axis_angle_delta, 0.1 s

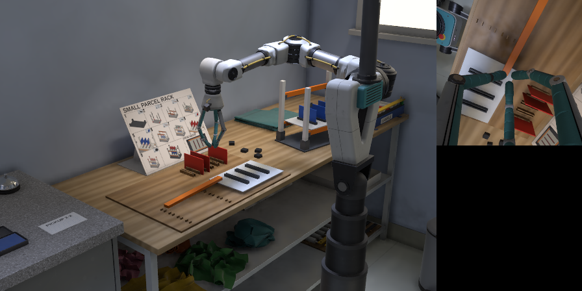R 538 92 190, 0 0 -100, 100 -9 0, 10, tips 0 -12 200, 9 5 199, -10 6 199. Base. Camera -752 1615 945, 60 -72 -36, -77 -64 0

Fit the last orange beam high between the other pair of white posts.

position: 0.1 0.3 -0.2; rotation: -0.84 0.55 -0.02 0.3; gripper: 1.2; thumb: 0.0 0.0 0.0; index: 0.2 0.1 0.0; middle: -0.1 0.1 0.0
base: 0.0 0.0 0.0
